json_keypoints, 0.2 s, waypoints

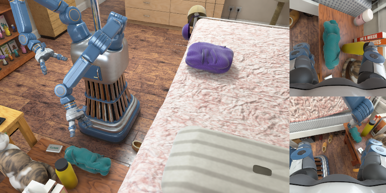R 413 -52 417, 21 85 -48, 96 -27 -5, 115, tips 0 -72 116, 15 70 117, -15 70 117. L 652 233 230, 41 55 -73, 87 1 50, 115, tips 0 72 116, 15 -71 117, -15 -71 117. Camera 1193 790 1084, -70 -26 -67, -34 94 0
{"right": {"points": [387.4, -154.8, 474.2, 347.9, -34.5, 420.4, 477.5, -70.2, 413.8], "thumb": [0.0, -71.6, 115.8], "index": [15.3, 70.4, 117.4], "middle": [-15.3, 70.4, 117.4]}, "left": {"points": [603.3, 167.1, 317.5, 710.5, 234.5, 263.7, 593.7, 232.5, 196.8], "thumb": [0.0, 71.9, 115.6], "index": [15.2, -70.6, 117.3], "middle": [-15.2, -70.6, 117.3]}}

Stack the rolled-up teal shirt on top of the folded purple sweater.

{"right": {"points": [387.3, -155.0, 437.7, 347.9, -34.7, 383.9, 477.5, -70.4, 377.3]}, "left": {"points": [603.1, 166.8, 281.2, 710.2, 234.2, 227.5, 593.4, 232.3, 160.6]}}
